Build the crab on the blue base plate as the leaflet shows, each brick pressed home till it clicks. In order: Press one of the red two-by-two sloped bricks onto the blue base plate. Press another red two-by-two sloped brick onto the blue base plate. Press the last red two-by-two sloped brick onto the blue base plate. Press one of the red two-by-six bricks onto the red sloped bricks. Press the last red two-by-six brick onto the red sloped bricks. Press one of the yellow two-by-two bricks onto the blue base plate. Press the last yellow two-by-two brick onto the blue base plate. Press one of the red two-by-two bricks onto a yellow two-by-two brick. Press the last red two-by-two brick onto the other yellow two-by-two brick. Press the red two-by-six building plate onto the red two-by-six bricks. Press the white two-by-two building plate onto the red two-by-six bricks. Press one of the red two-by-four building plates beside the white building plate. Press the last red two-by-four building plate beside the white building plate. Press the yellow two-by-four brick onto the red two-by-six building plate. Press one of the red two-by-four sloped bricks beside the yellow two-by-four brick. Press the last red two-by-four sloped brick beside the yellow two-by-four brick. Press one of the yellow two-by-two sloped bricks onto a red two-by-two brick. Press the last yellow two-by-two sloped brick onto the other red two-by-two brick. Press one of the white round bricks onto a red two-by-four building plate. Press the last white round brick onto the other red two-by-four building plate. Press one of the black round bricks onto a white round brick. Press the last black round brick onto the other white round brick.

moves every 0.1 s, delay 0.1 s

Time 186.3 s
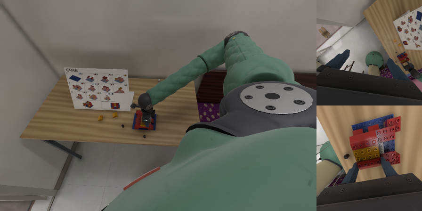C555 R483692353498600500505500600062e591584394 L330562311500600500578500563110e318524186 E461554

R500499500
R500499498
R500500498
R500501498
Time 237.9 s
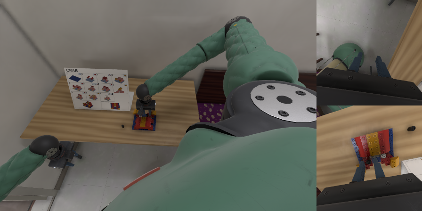C555 R481684363500600500400500506025e587570398 L390683291500600500506500600040e331613180 E461554

R467495490500496500500e460505511
R455514487500495500500e442515513
R453523487500496500500e439520510
R454524487500496500500
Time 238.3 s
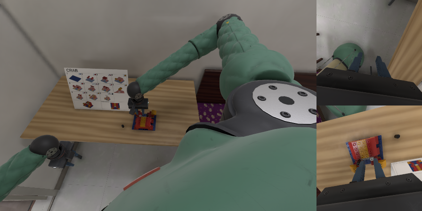C555 R469680360500600500400500501025e574571402 L390683292500600500506500600040e331613181 E461554

R456525486500496500500
R458524487501496501500
R460524487501496501500
R468520490500497500500
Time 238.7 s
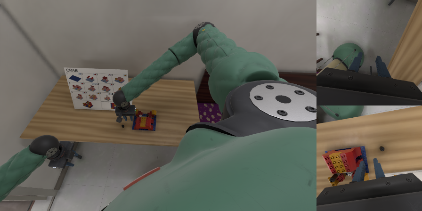C555 R450691354500600500400500495025e552580403 L390683291500600500506500600040e332613180 E461554

R478514494500498500500e470511497
R488508497e481505498
R496502498500499501500
hold
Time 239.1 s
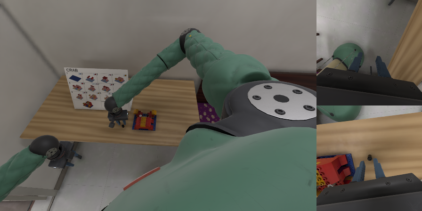C555 R440698352501600500400501492025e540584402 L390683291500600500506500600040e332613180 E461554

hold
hold
hold
hold
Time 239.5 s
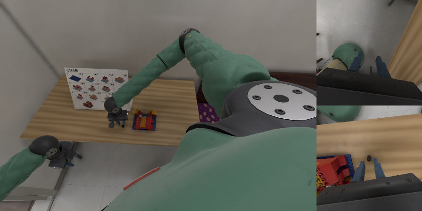C555 R439698352500600500400500491025e539585402 L390683291500600500506500600040e332613180 E461554

R501499501
hold
hold
hold
R502508499
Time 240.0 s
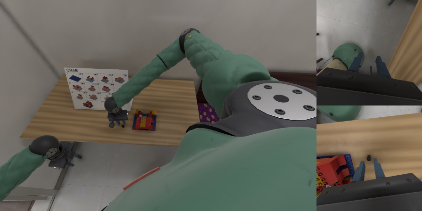C555 R440698352500600500400500491025e540585402 L390683291500600500506500600040e332613180 E461554

R502517499
R502520499
R501516500
R501509500
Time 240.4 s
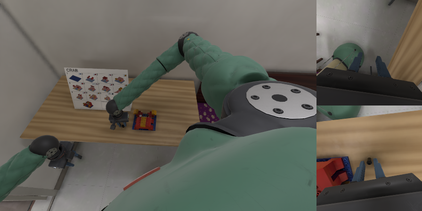C555 R440705352500600500400500491025e539588401 L390683291500600500506500600040e332613180 E461554

hold
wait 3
R501499499500500500475
hold
hold
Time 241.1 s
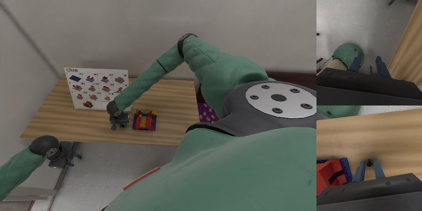C555 R440706352500600500400500492025e539589401 L390683291500600500506500600040e332613180 E461554

hold
hold
hold
R502494501
R506486502500501500500
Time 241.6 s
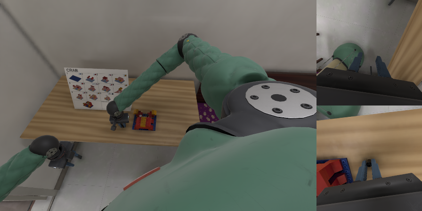C555 R440706352500600500400500491014e539589401 L390683291500600500506500600040e332613180 E461554

R515475506500502500500
R528466511500504500500
R538463514500505500500e542474506
R543464516500506500500e546472504
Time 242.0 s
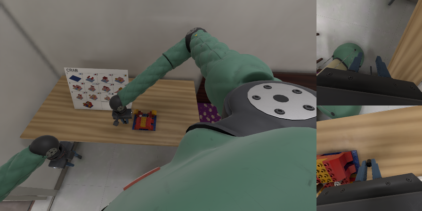C555 R448695355500600500400500496014e547584402 L390683291500600500506500600040e332613180 E461554

R545469516500506500500e550477500
R544476517500506500500e549482496
R538487515500505499500
R524499509500503499500
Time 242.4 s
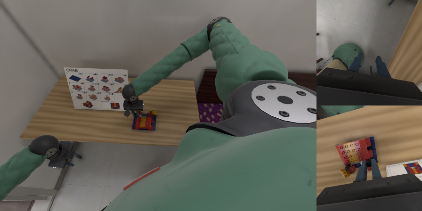C555 R465683362499600500400499504014e569573402 L390682291500600500506500600040e332613180 E461554

R512506503
hold
hold
hold
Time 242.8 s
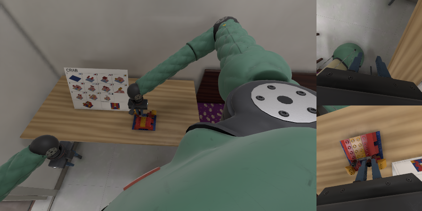C555 R470685364500600500400500506014e576572401 L390683291500600500506500600040e332613180 E461554

hold
hold
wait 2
R500499498
hold
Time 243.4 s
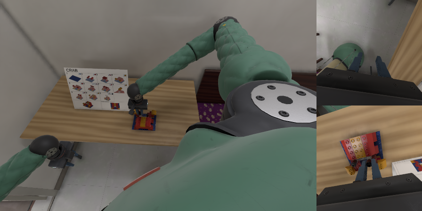C555 R470685364500600500400500506014e576572401 L390683291500600500506500600040e332613180 E461554

hold
hold
R501503498
R501507498
R501507499
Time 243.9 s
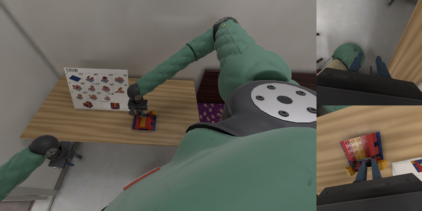C555 R470686363500600500400500506014e575573401 L390683291500600500506500600040e332613181 E461554

R500502500
R500499500
R499499500
R499499499
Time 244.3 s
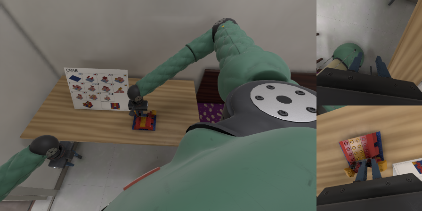C555 R470687364500600500400500506014e575574401 L390683291500600500506500600040e332613180 E461554

R500500498
R501501498
R501503499
R501503499
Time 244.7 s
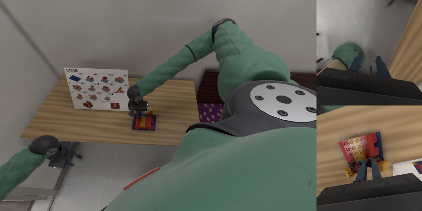C555 R470688364500600500400500506014e575574401 L390683291500600500506500600040e332613181 E461554

R501504499
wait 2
R501500499
R501499499
hold
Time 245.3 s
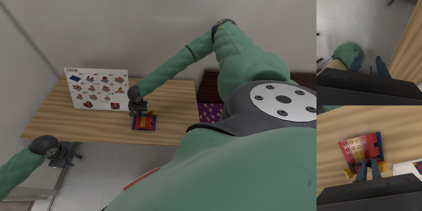C555 R470689364500600500400500506014e574574401 L390683291500600500506500600040e332613181 E461554

hold
R501499499500500500514
hold
hold
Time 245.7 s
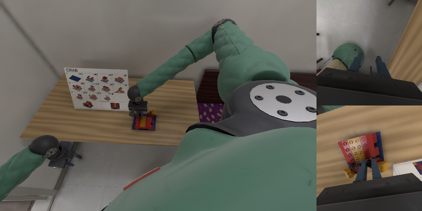C555 R470689363500600500400500506024e575574401 L390683291500600500506500600040e332613180 E461554

hold
R500497499
R500489497
R500479493
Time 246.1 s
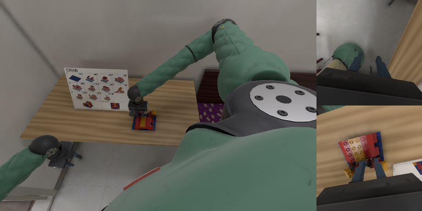C555 R470688363500600500400500506028e575574401 L390683291500600500506500600040e332613180 E461554

R498467482
R497459470e492487504
R495458461
R495462457
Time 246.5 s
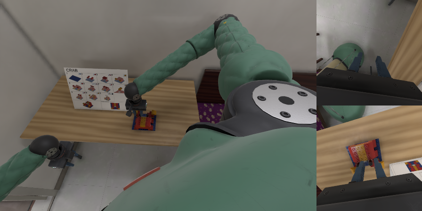C555 R469674355500600500400500506028e575570402 L390682291500600500506500600040e331613180 E461554

R495467457
R495471458
R497481468
R498489479
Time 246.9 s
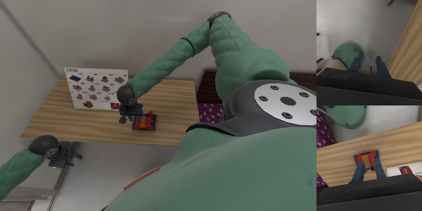C555 R467661338500600500400500506028e568568404 L390683291500600500506500600040e332613181 E461554

R500495489
hold
hold
hold
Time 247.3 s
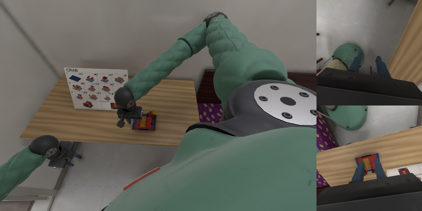C555 R466660334500600500400500506028e564569404 L390683291500600500506500600040e332613181 E461554

hold
hold
hold
hold
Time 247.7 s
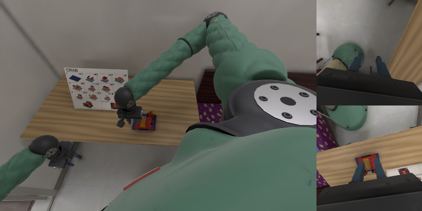C555 R466660334500600500400500506028e564569404 L390683291500600500506500600040e332613181 E461554

hold
hold
hold
hold
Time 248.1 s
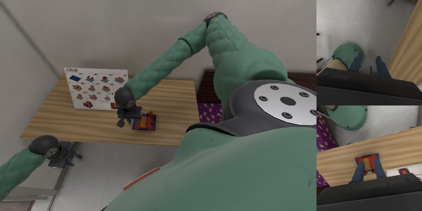C555 R466660334500600500400500506028e564569404 L390683291500600500506500600040e332613181 E461554

done
